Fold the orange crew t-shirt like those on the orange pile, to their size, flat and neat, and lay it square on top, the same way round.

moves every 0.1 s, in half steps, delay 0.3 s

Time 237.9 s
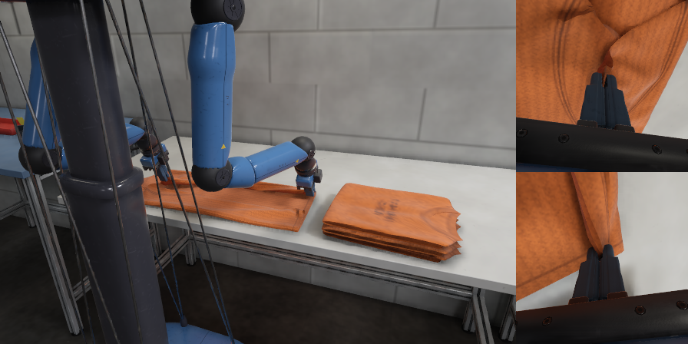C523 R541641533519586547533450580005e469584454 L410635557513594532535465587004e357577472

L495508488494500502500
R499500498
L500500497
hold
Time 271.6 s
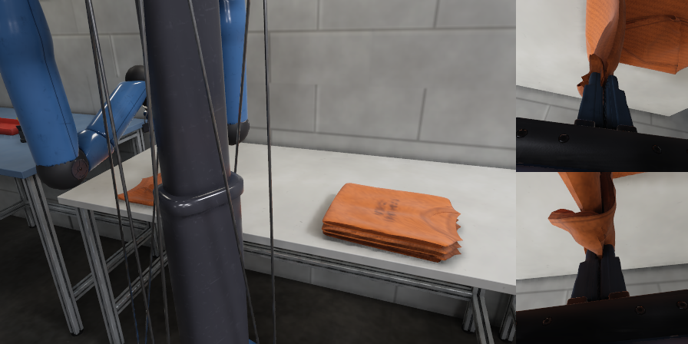C523 R454585572522591535408507539007e479568491 L437585523526585545408507540007e395568429

R485514507 L484514506
R482518507500500497500 L481516508499500498500
R480520507499500496500 L479518510499500496500
R476522509 L476522509
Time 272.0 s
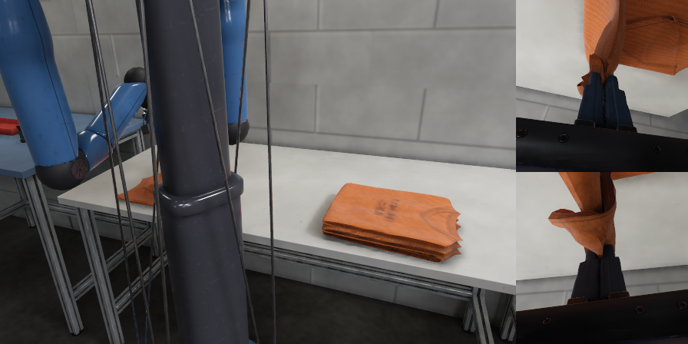C523 R452587572522591534408508539007e478568492 L435587524526585545408507540007e394568428

R475524511499502498500 L474524509499500498500
R475526511499502496500 L475524511497502497500
R475526511 L475526511
R475526511497500497500 L475526511499500496500
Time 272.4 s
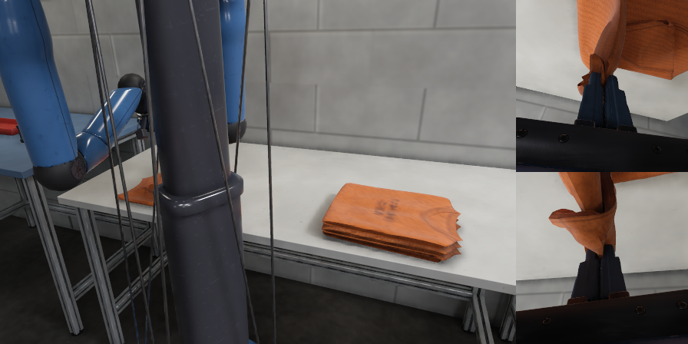C523 R448592574525591534409510539007e476568495 L430592526528585544409510540007e394568427

R474526509 L474526509
R475524511496502498500 L474526509497500497500
R475526511495502497500 L474526509496502495500
R474526509495500497500 L475526511
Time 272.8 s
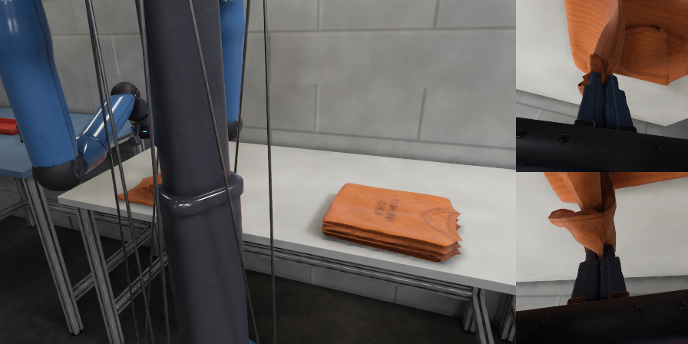C523 R442598577528591532409514540007e473567498 L424598528531585543409513540007e394568427

R474526509495500497500 L475526511497502497500
R475526511496502495500 L475524511496502495500
R475526511496502495500 L475524511
R475524511496500498500 L475526511497500497500
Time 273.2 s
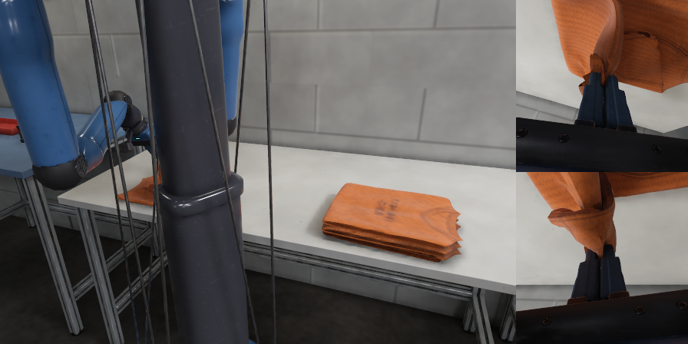C523 R436604579530591528410517540007e469566503 L418604531534585540410516541007e394568429

R476526509496500498500 L474528509496500495500
R476526509496502498500 L475526511
R473526512496502498500 L475526511499502498500
R475526511 L475526511
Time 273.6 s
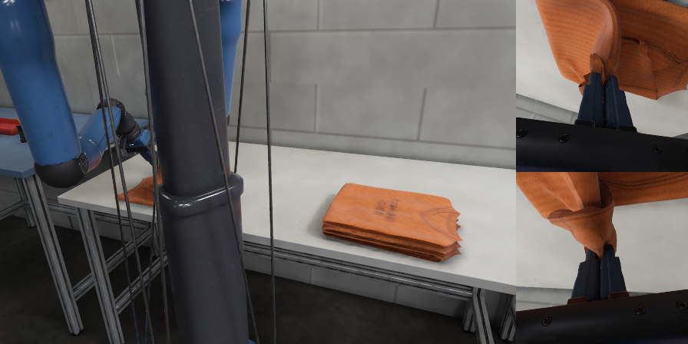C523 R430610582533591525411521540007e464565508 L412610533537585538411520541007e393567432

R474526509497500500500 L474526509499500498500
R474526509 L475526508
R475526511 L475526511497500500500
R475526511497500500500 L475526511
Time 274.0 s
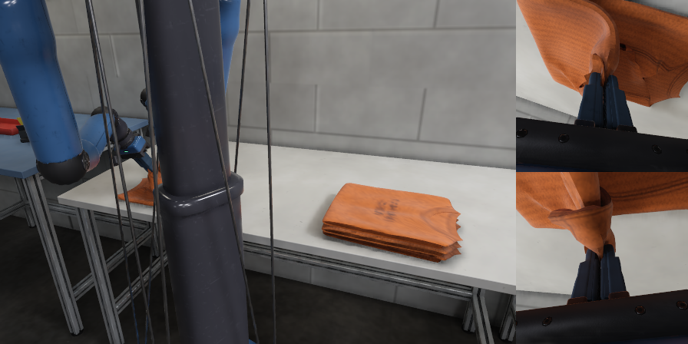C523 R425617584535591522412524541007e458563513 L407616536538585537412522542007e393567435

R475526511 L475526511
R474526509497500500500 L474528509497500500500
R474526509 L473526512
R475524511498500501500 L476524509
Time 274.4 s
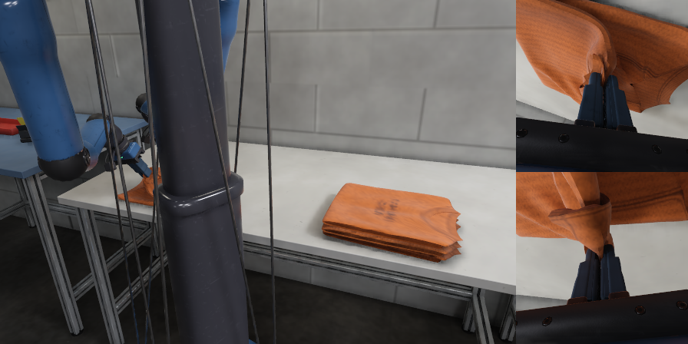C523 R419623586535591521412525540007e453560518 L401622538539585535412523542007e391567439

R478520508497500500500 L480522507
R482516507 L482518507499500498500
R485516507 L484516506
R488512505498502501500 L487512506498500501500
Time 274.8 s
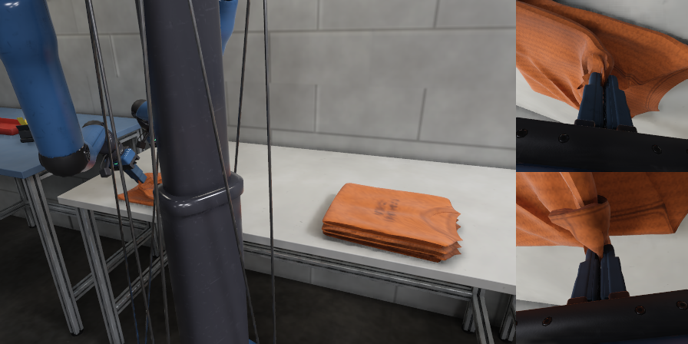C523 R413629589535592519412526540007e447556523 L395628540539585534412524542007e390566443

R491508502 L490508503
R494504502500500500500 L496504501
hold
hold
